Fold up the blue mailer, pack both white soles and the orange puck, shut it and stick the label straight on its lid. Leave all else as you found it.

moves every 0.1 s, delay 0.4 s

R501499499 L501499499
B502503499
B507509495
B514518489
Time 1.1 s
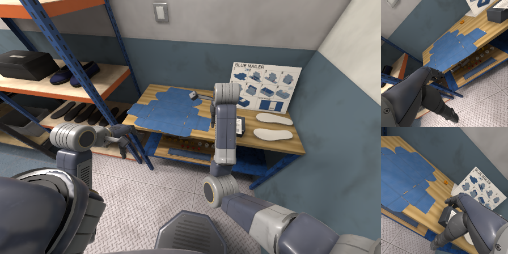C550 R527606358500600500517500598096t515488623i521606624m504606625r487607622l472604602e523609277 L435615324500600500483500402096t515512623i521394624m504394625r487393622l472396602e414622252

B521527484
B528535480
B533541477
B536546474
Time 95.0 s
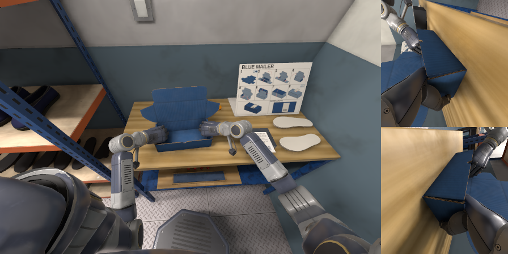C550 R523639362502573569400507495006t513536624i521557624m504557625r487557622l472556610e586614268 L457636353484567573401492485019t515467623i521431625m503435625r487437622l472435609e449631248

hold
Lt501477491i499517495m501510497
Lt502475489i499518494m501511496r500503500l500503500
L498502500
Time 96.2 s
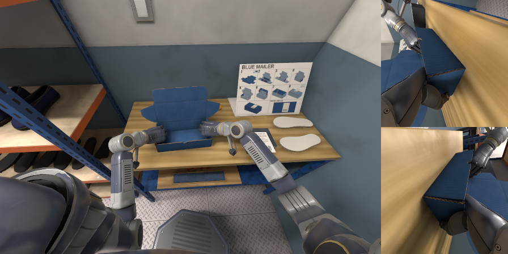C550 R523639362502573569400507495006t513536624i521557624m504557625r487557622l472556610e586614267 L456636352481567571402491483004t515461622i521442623m504442624r487441622l472439609e448631248

hold
hold
L500507500t502468483i495515493r501505498
L500512500t501475489i495511496m499509496r501504499
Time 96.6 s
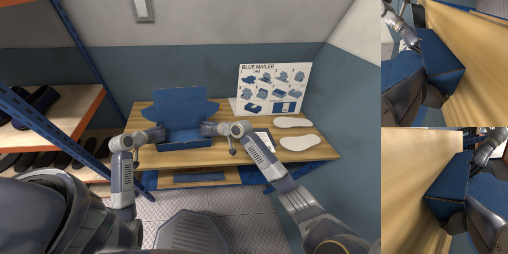C550 R523639362502573569400507495006t513536624i521557624m504557625r487557622l472556610e586614268 L456636352481567572402490484003t515461622i523443624m505443624r487443622l472442609e448631248

L500516500t501479491i496509496m499508496r500503499
L500519501t503480492i498507498m500505498
L499521502t504482493i499506498
L499522502t505484494i499504498m501504498
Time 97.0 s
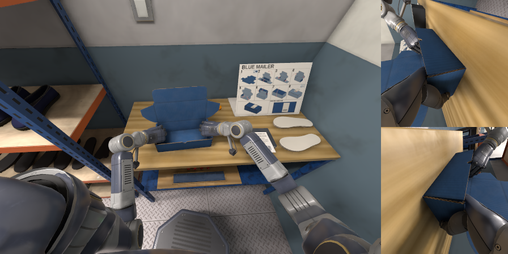C550 R523639362502573569400507495006t513536624i521557624m504557625r487557622l472556610e586614268 L456636353482567572402491484003t515462623i525443623m505444624r487444621l472443609e449631248

L499522503t506485495i499504499m500504499
L498521504t506485495i500503499m500503499r501502499
L498521504t506486495
hold
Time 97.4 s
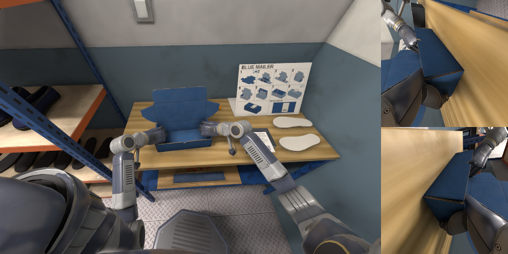C550 R522639363502573569400507496006t513536624i521557624m504557625r487557622l472556610e586615268 L456638353481568571402491483005t511463623i521443624m504444624r487444622l472443609e449631248

Lt505486496i500503499
Lr500501500
R500510501 L498519504t505487496i500503499
R500506501 L498511504
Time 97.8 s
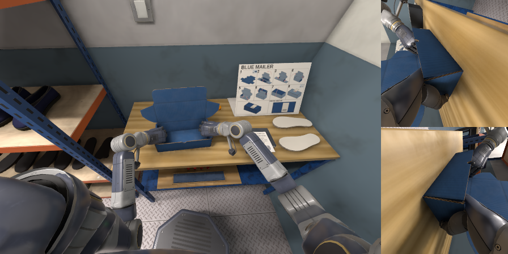C550 R522639363502573569400507496006t513537624i521557624m504557625r487557622l472556610e585615269 L456638352480569570402487484005t511464623i521443624m504444624r488445621l472443609e447631249

R500502500 L499503504
R501500500e503502494 L499500505505501494500
R501500498503501501500e502502493 L499499507506505498500
R503500496502504501500 L500500509505506499500t503487496i500502499
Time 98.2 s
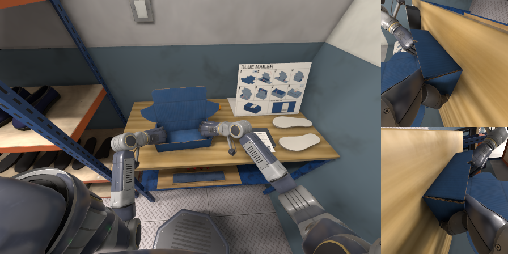C550 R522639363502573569400507496006t512537624i521557624m504557625r487557622l472556610e585614269 L456638352479569570402485486006t512464623i521443624m504444624r488445621l472443609e446631250

R504500494502506501500 L501501511504508499500r500502499
R503500493502506501500 L501501512502509498500t501487496e474496511
R503501494502506501500t502511496 L501501512502508498500e473495512
R502501495501505501500 L500502509502507499500
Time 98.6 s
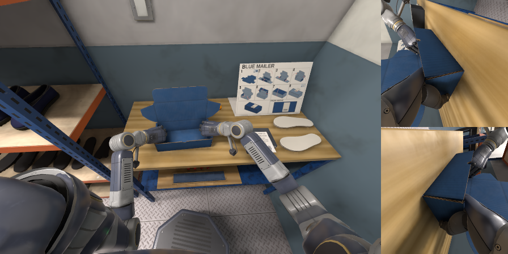C550 R523638361503572569400508497006t513536624i521557624m504557625r487557622l472556610e587614267 L457637352483569570402490486006t514464623i521443624m504444625r488445622l472443609e445631249

R502501496501503501500 L500501506502505499500m500503499
Lt500488496
hold
L499502501
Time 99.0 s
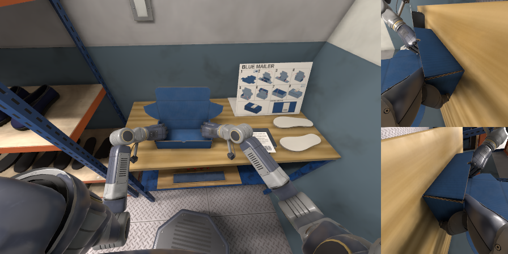C550 R525638359510572569401508507006t514536624i521557624m504557625r487557622l472556610e585617262 L458637357490568572401490495006t514464624i521443623m504444625r487444621l472443609e435630253

Lt499488496
Rt501508497i500499500m500498499 Lt499491497m500502499
R502505496505497499500t500503499m500499500r500499500 L500505501501502498500t500497499i500501500m500501500r500501500
R503506493508496499500t500499500i500501500m500501500r500501500l500501500 L501507501t500501500i500499500m500499500r500499500l500499500
R503501494506496499500t500498500i500502500m500503500r500503500l500503500 L500501501t500502500i500497500m500497500r500497500l500497500
R503493497t500498500i500504500m500504500r500505500l500504500 L500492501t501503500i500496500m500496500r500496500l500496500
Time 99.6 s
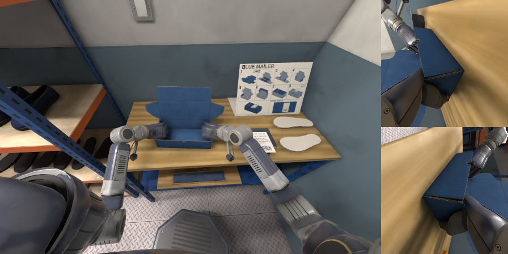C550 R525638358513572568401507511006t513536624i521557624m504557625r487557622l472556610e585618261 L458637359492568573401490499006t514464624i521443624m504443625r487444621l472443609e432629255

R502482499t500497500i500505500m500505500r500505500l500505500 L499480501t501504500i500495500m500496500r500496500l500495500
R501471498503499502500t500488500i500514501m500513500r500513500l500515500 L500470499501501499500t501513500i500487501m500487500r500490500l500485500
R502469494497501503500t501480500i500522501m500519500r500519500l500519500 L499469494496499498500t500520500i500478501m500484500r500478500l500478500
R503471491491502504500t501475500i500527501m500523500r500523500l499526499 L497471491490498496500t500525501i500473502m500480501r500472500l500477500
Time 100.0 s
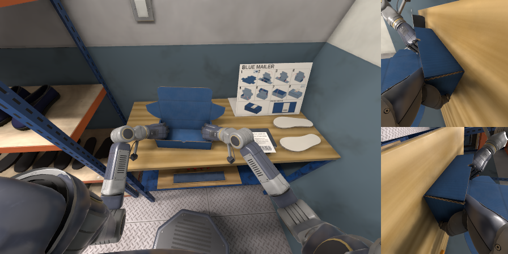C550 R526637357513569572401509509009t514534624i521558624m504558625r487558622l472557610e585620259 L459638359493568573400491499009t514466624i521442624m504442625r487443622l472442609e432629256

R503473490488502504500t501479500i500521500m500520500r501517501l501519498 L496473491487497496500i500483500m500481500l501485500
R505476490488504505500i500510500m500513500r500514500 L495476491487496496500i500494500
R516483489488510506500 L485482492487490493500l501496499
R529491487487516506500r500504499 L475489494487484491500
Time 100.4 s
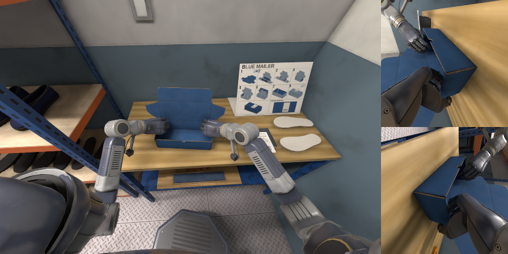C550 R526627355511569571401507508035t514522624i521573625m504572625r487572622l472572610e587617261 L458627358494570571400492499035t515478624i521427625m504429625r487431622l472426610e425626261

R536494487487520506500e509498492 L470493495487482490500e490494500
R538495488487520506500 L469493495487481490500i500499500
R542496489489519506500 L469493495487481491500
R546496489492519506500 L471493497488481490500
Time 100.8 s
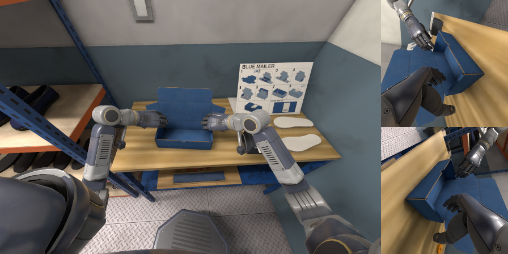C550 R530618350510582556401501516075t515502624i521592625m504592625r487592622l473591608e590612266 L455617354495583555400499491070t514496625i521411625m504411625r487410622l473412610e416621269

R549495489494518506500 L480493502493482487500
R551495489495517506500 L489493508499482485500
R552497489495517506500 L494493511502481484500
R552499490495518506500e508500484 L495493511503481483500
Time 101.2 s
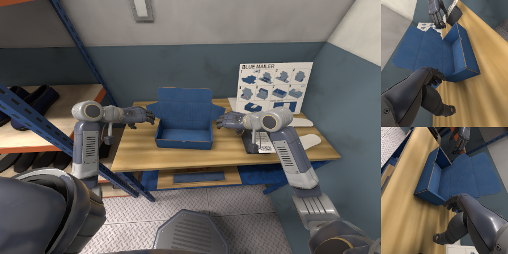C550 R547616345515592536410498544076t515501624i521592625m504592625r488593622l473591608e594612262 L441614351495593536408509463070t514496625i521411625m504410625r487410622l473409608e412618270

R551500490495518506500 L495493510503481483500
R552500489495518506500 L494493510503482484500
R552500489496517505500 L496493512503482485500
R552501490496517505500 L499492517504481485500
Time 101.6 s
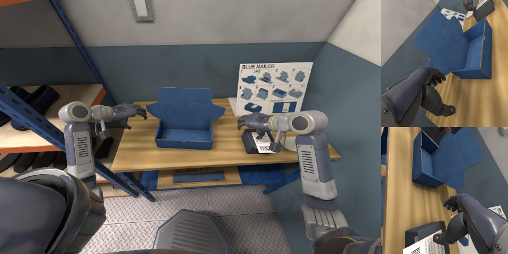C550 R569614339514596524426494567076t515501624i521592625m504592625r488593622l473591608e596614254 L435612354507595531426526438071t514496625i521411625m504410625r487410622l473409608e414620268

R551503490495517506500 L505492527508481488500
R551507489496516506500e509494492 L511492538512480491500
R550512490496515504500e508496491 L515491542514480493500
R548517490497513504500e506497493 L515491539513482494500
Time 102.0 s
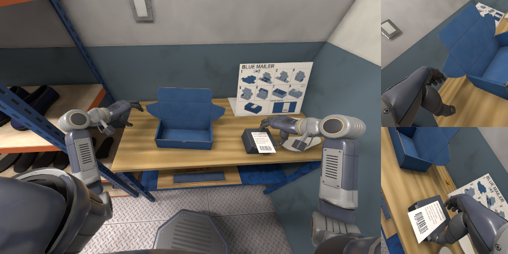C550 R592615335510599514448493585076t515501624i521592625m504592625r488593622l473591608e599614248 L433608360521590539455544422071t514496625i521411625m504410625r487410622l473409608e421624265

R547520490497511504500 L510494524509489496500
R546522490497510503500 L503497508504496499500
R542526491499506501500
R537528491
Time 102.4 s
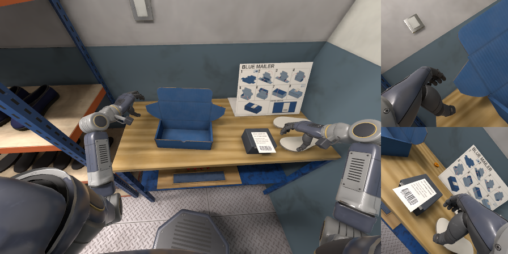C550 R615618330504600505471496596076t515501624i521592625m504592625r488593622l473591608e602612244 L437604376520579558487561422071t514496625i521411625m504410625r487410622l473409608e428627265

R522518494
hold
R499499500
hold
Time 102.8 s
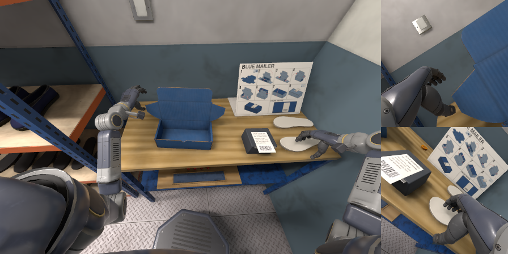C550 R635628326499600502484498599076t515501624i521592625m504592625r488593622l473591608e604610242 L439602383517574566497567426071t514496625i521411625m504410625r487410622l473409608e431627267

hold
L500500499
L499500498
L499499498
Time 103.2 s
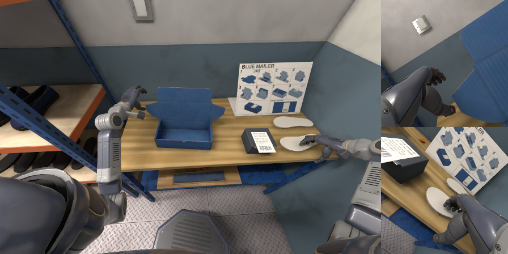C550 R641633325499600502484498599076t515501624i521592625m504592625r488593622l473591608e604610242 L439602383517574566497567426071t514496625i521411625m504410625r487410622l473409608e430627267

hold
L499499499
hold
hold
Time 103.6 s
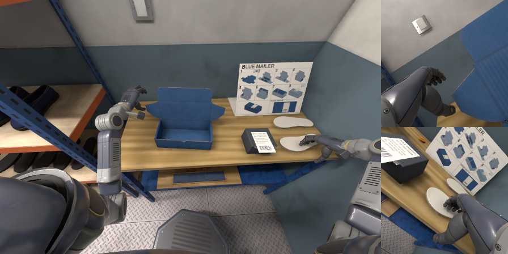C550 R640633325499600502484498599076t515501624i521592625m504592625r488593622l473591608e604610242 L439602382517574566497567426071t514496625i521411625m504410625r487410622l473409608e431627266

R499499499
L498500498 B502498501
L497500497 B503496502
R500500500 L497500496 B505495503
L497499495500501500500 B506494503
L495499495 B508492504
L494500495500501500500 B509491504
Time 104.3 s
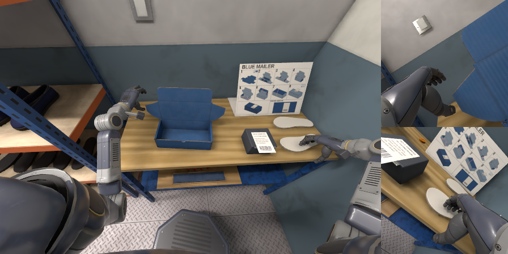C550 R641633325499600502484498599076t515501624i521592625m504592625r488593622l473591608e604610242 L439602382517573566497567426071t514496625i521411625m504410625r487410622l473409608e431627267

L494500494 B509490505
L494499493500501500500 B510489506
L493499493500501500500 B510489506
L493499494500502500500 B510489505
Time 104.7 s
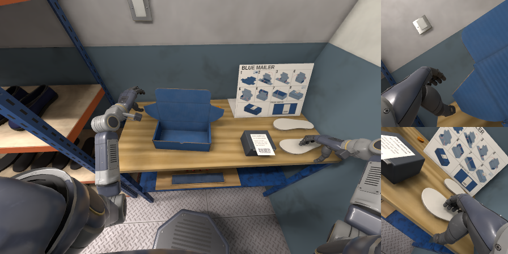C550 R640633325499600502484498599076t515501624i521592625m504592625r488593622l473591608e604610242 L437602380517574566496567426071t514496625i521411625m504410625r487410622l473409608e430627265

L493500494 B510489505
L492500493 B510490506
L494500494500501500500 B509491505
L494500495 B508492504
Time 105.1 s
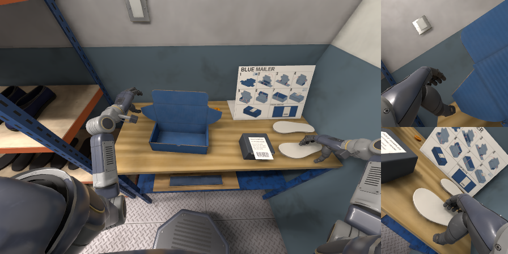C550 R640633325499600502484498599076t515501624i521592625m504592625r488593622l473591608e603610242 L434602378518574565495567426071t514496625i521411625m504410625r487410622l473409608e430628263

L494500495500501500500 B507493504
L496499496 B506494503
L496499497 B504496502
B502497501
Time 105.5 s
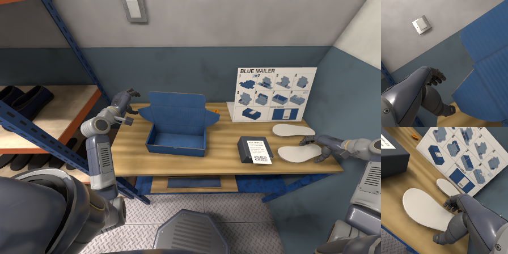C550 R640633325499600502484498599076t515501624i521592625m504592625r488593622l473591608e604610242 L432602375519574565494567426071t514496625i521411625m504410625r487410622l473409608e430628262

hold
hold
hold
hold
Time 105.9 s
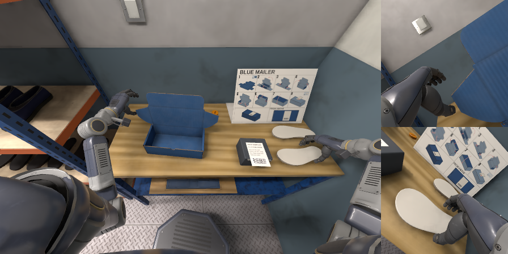C550 R640633325499600502484498599076t515501624i521592625m504592625r488593622l473591608e604610242 L430602374520574565493567426071t514496625i521411625m504410625r487410622l473409608e430628262

hold
hold
hold
R497507500499500499500t500497500i500503500m500503500r500502500l500502500
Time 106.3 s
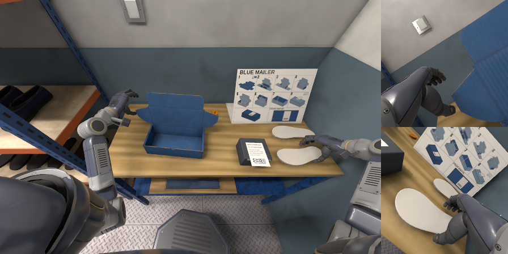C550 R640633325499600502484498599076t515501624i521592625m504592625r488593622l473591608e604610242 L430602374520574565493567426071t514496625i521411625m504410625r487410622l473409608e431628262

R496514500498500499500
R497515500r500502500l500503499
R499512499l500503499
R499506499
hold
